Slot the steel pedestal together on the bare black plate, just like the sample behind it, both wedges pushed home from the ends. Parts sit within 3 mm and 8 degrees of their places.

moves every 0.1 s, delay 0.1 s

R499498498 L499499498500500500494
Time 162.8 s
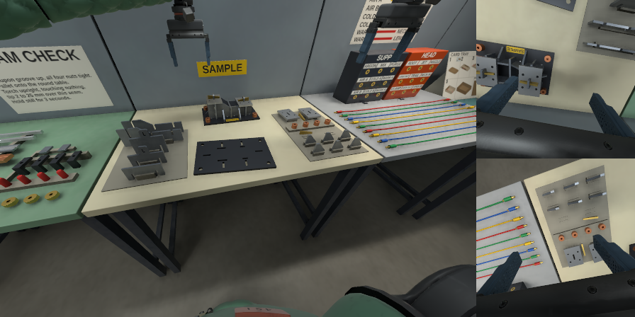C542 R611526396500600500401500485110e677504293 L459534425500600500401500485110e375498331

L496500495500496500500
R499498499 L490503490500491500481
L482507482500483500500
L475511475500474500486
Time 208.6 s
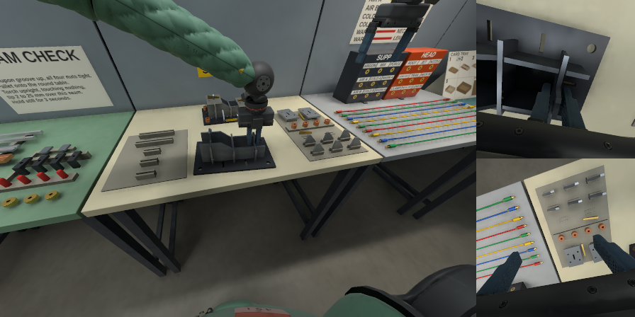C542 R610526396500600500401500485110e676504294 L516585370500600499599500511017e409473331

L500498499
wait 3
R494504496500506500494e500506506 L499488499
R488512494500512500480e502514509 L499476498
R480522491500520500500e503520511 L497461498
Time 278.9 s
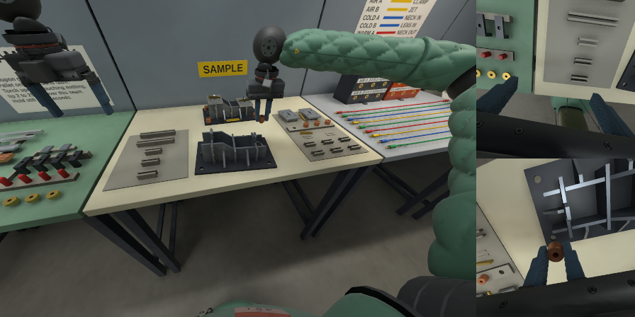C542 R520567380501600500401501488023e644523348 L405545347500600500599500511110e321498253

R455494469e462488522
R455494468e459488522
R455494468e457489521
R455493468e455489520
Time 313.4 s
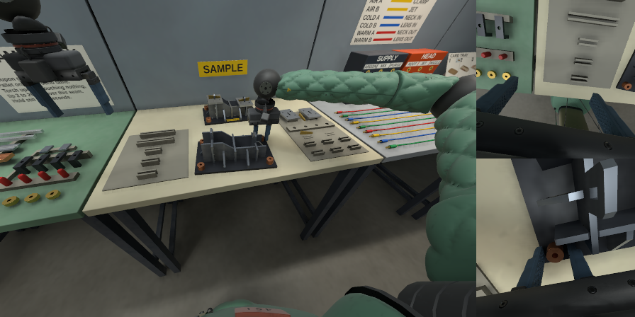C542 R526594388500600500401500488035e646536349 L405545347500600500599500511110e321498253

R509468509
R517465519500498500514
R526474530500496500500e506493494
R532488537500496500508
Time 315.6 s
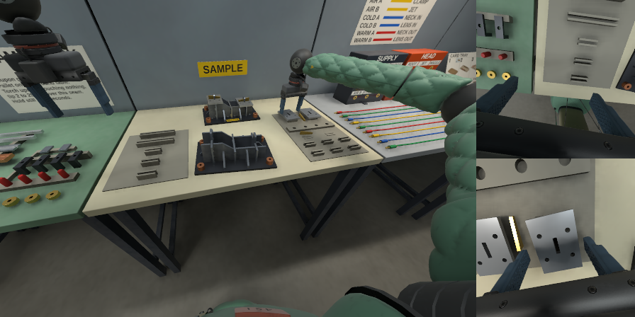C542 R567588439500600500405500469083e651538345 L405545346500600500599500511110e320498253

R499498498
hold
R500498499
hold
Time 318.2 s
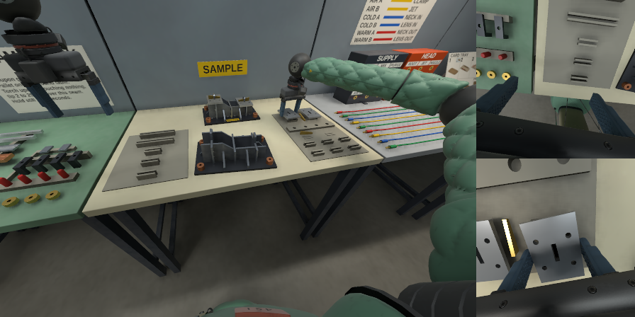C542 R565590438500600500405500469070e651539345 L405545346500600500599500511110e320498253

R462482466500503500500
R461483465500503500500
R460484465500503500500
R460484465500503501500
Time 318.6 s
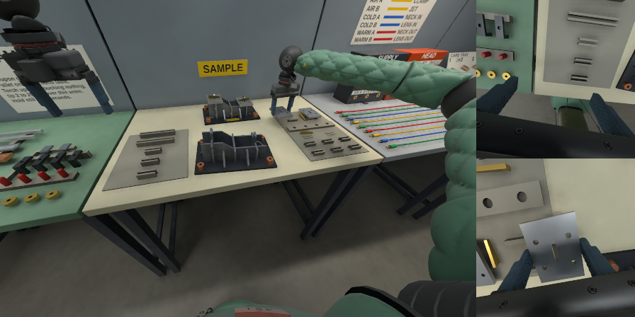C542 R552583427500600501404501472070e649535346 L405545346500600500599500511110e321498253

R460485465499503501500e483491512
R461485465499503500500e481489513
R461484465500502500500e479490514
R461485465500502500500e479492514
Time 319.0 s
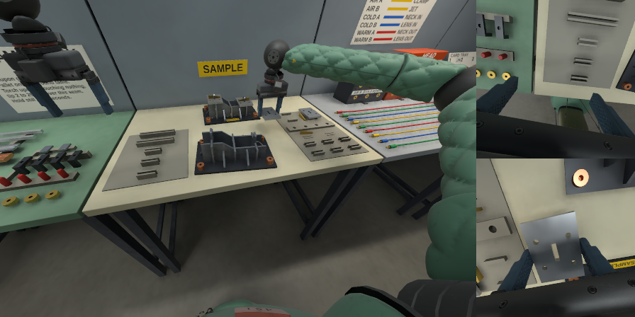C542 R535578413500600500403500476070e643531350 L405545346500600500599500511110e320498253

R460484465500503501500e476491515
R461484465500503501500e474490515
R462485466500503500500e473490515
R461485465500503500500e471488515
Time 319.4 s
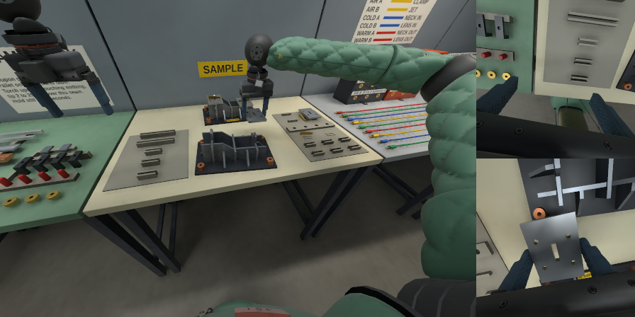C542 R516572396500600501402500480070e635526355 L405545346500600500599500511110e321498253

R461484466e469488515
R461484465500502500500e467488515
R462485465499503500500e466487514
R461485465500503501500e463488514
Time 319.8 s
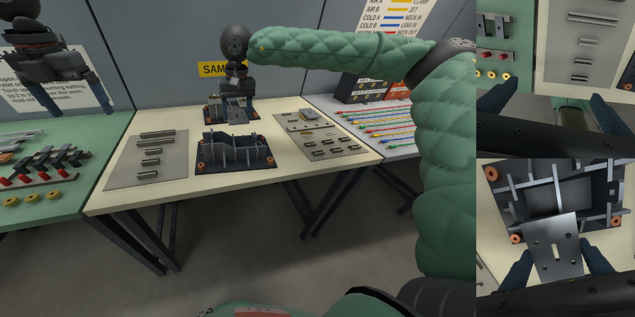C542 R499566382501600501401501484070e623520360 L406545346500600500599500511110e321498253

R462487466500503501500e464489513
R465492468e464491512
R477503478500501500500e475498509
R490512489500501500500e487507507
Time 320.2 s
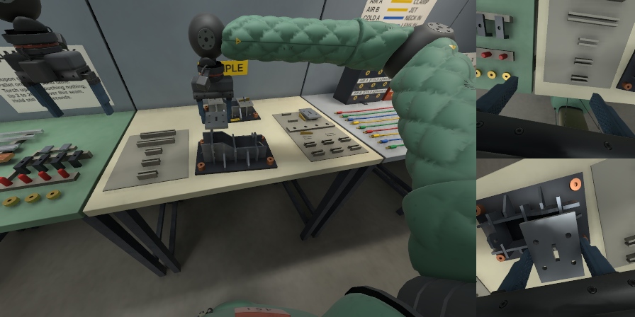C542 R483562368500600501401500488070e609514365 L406545346500600500599500511110e321498253

R499510497e497508504
hold
hold
R501497499
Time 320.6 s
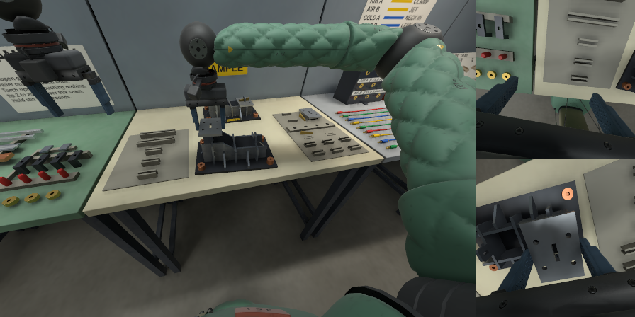C542 R480566365500600500401500489070e606514366 L406545346500600500599500511110e321498253

hold
hold
R502498500
R503498500
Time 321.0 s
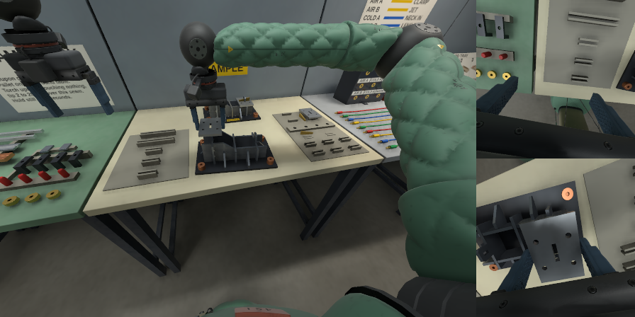C542 R480566365501600501401501489070e606514366 L406545346500600500599500511110e321498253

hold
hold
hold
R500502499
R500505498
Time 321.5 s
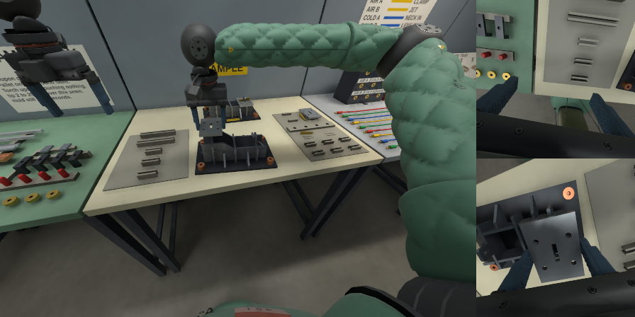C542 R481566366501600501401501489070e606514366 L406545346500600500599500511110e321498253

R501504499
R503500499
R504499500
R504500500
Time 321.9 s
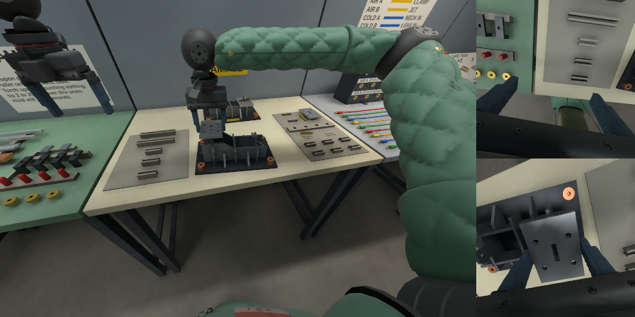C542 R481568365501600500401501489070e606516367 L406545346500600500599500511110e321498253

R502501499500500500500
R500502499
R500501499
hold
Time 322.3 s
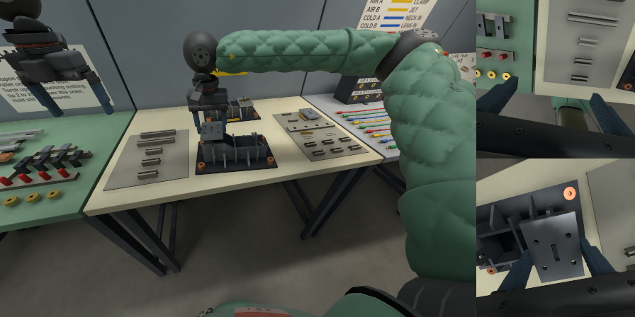C542 R481570366500600500401500489070e607517367 L406545347500600500599500511110e321498253

hold
hold
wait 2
R501497498
hold
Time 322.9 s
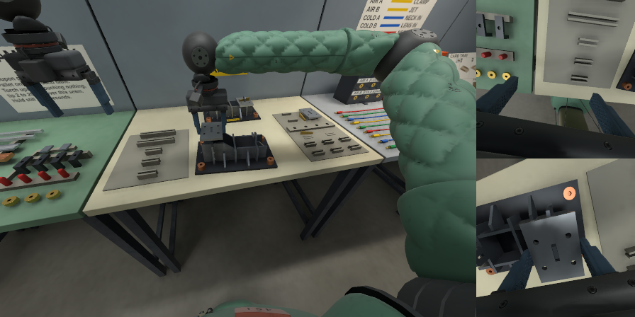C542 R481570366500600500401500489070e606517367 L406545346500600500599500511110e321498253

hold
hold
R501504499
R501511499
R501513499
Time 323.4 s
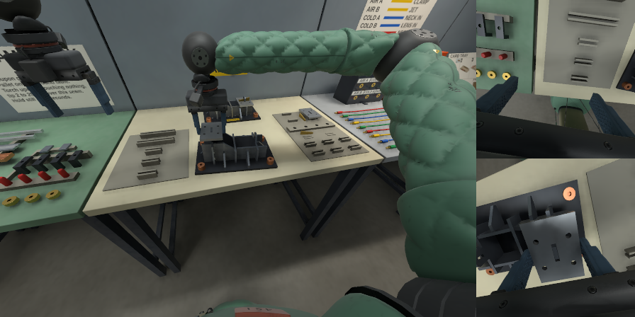C542 R480571365500600500401500489070e606517367 L406545346500600500599500511110e321498253

R501509499
R501503499
hold
hold
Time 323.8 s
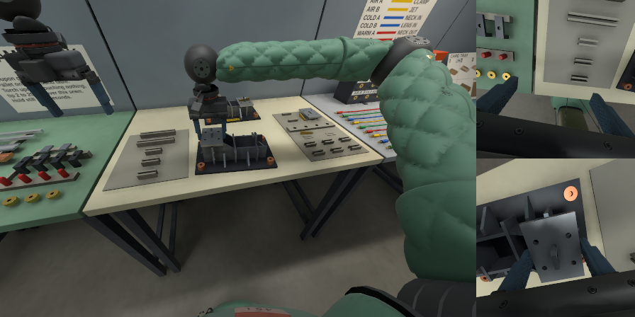C542 R480576365500600500401500489070e606520368 L406545346500600500599500511110e321498253

R501499499500499500511
hold
hold
hold
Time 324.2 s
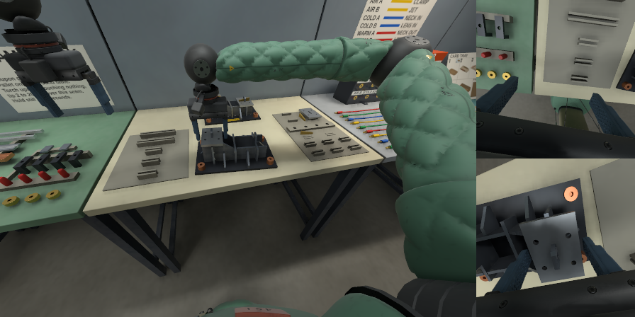C542 R480576365500600500401500488081e606520368 L406545347500600500599500511110e321498253

R501499499
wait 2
R501488499e498496500
R503477500500501500503e500491498
R512468507500505500500e509486493
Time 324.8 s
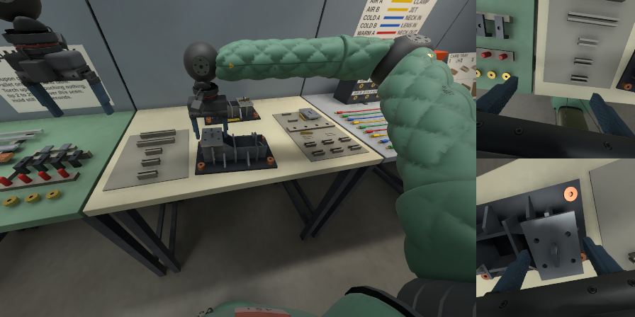C542 R480575365500600500401501488081e606519368 L406545347500600500599500511110e321498253

R524467515500509500504
R536477523500513501500
R545492529500515500503
R549503532500517500500e538511485
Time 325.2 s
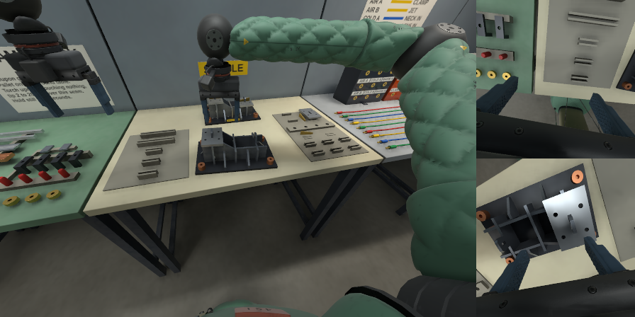C542 R492563373500600500400500503088e615514363 L406545347500600500599500511110e321498254

R548505532500518500500e536510484
R547505531500517500500e533510484
R546506531500517500505e529511485
R548506531501517500500
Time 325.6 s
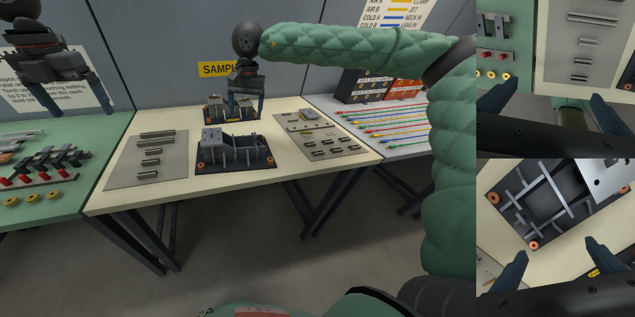C542 R511565387500600500404500528093e631518355 L406545347500600500599500511110e321498253

R548506531501517499500
R548506531500517499500
R547506531500517500505e521509486
R547506531500517500500e520508486
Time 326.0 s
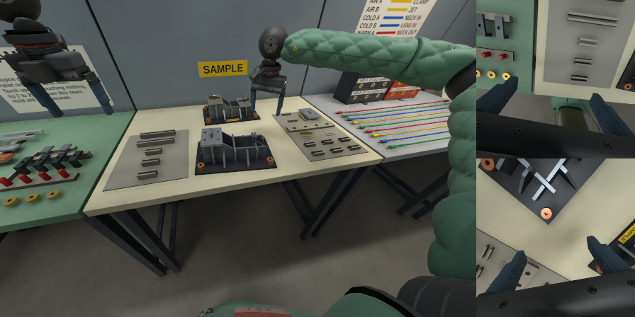C542 R531569400500600499414500551098e644523348 L405545347500600500599500511110e321498253

R547505531501517500500e517510488
R547506531501517500500e514510490
R547506531500517500505e512508491
R547505531500517499500e509507493
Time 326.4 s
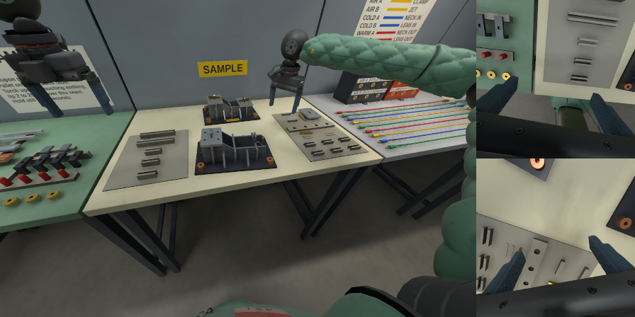C542 R551572414500600500430500571103e653526341 L405545347500600500599500511110e320498253

R547506531501517499500e507508495
R547506531501518499500e506508496
R546505530500517500505e504505497
R546505531500517500500
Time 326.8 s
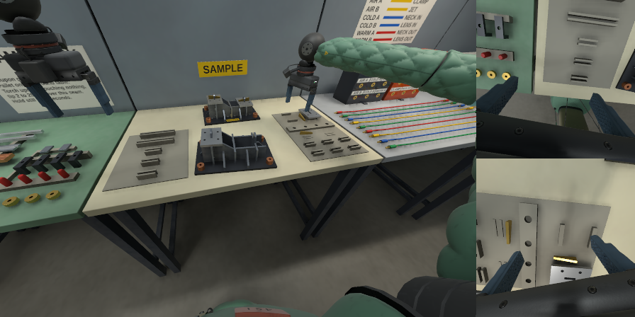C542 R571575428500600499451501587108e658529337 L405545347500600500599500511110e320498253

R545506531501517500500
R543510529501516499500
R540516526501515499500
R524520516501509500500
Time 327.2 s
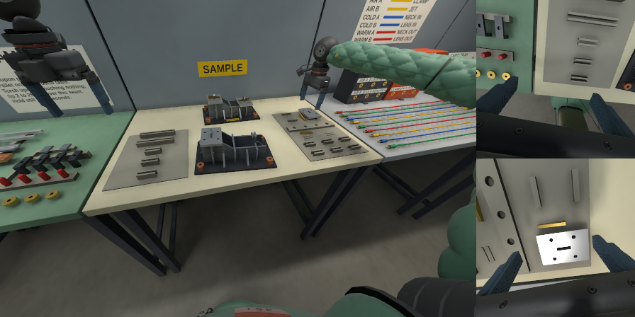C542 R590579441500600499473501596108e659531335 L405545347500600500599500511110e320498253

R509521506
R500512500
R499503498
R499498498
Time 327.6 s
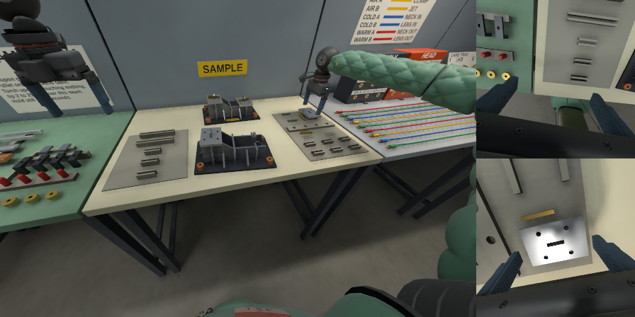C542 R594586444500600500479500598108e660535335 L405545346500600500599500511110e320498253

Re495497505
hold
hold
hold
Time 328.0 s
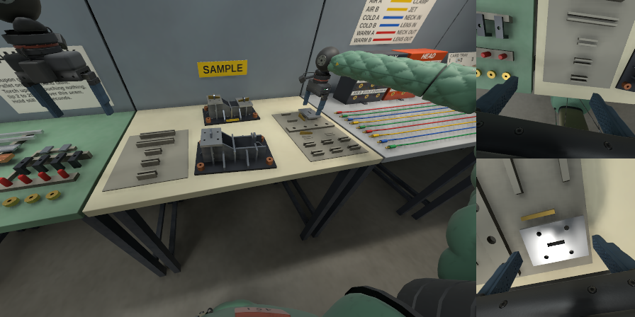C542 R594586444500600500478500598108e660534335 L405545347500600500599500511110e320498253

hold
R499498499
R498498499
R498498499
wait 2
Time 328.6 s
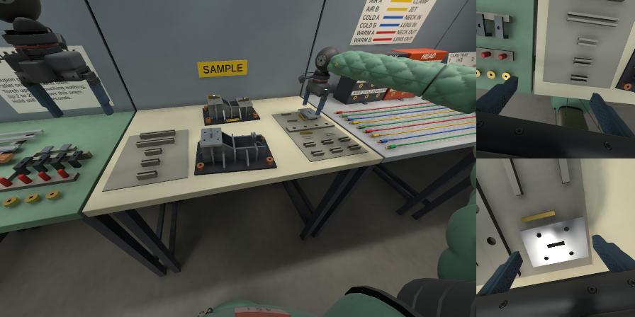C542 R594586444500600500478500598108e660534335 L405545346500600500599500511110e320498253

R500504499
R500509499
R500512499
R500511499
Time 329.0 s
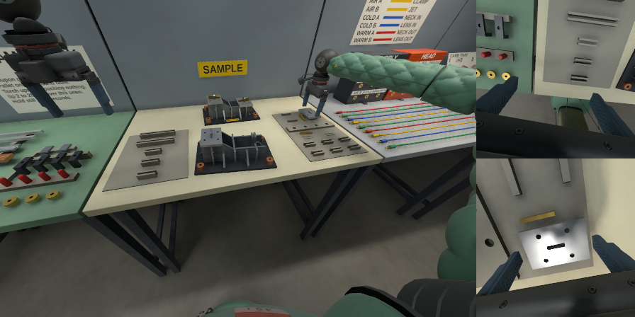C542 R594589444500600500478500598108e660535335 L405545347500600500599500511110e320498253

R500505499
hold
R499498499500500499460
R499498499500500499460
